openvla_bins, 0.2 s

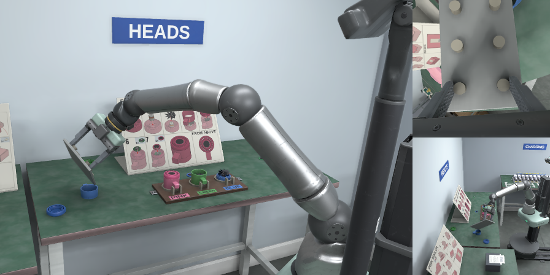R -368 48 1209, -73 67 10, 66 74 -12, 81. Base. Camera 644, 6 -94 -32

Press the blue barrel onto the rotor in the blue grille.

128 127 128 128 128 128 157 128 128 128
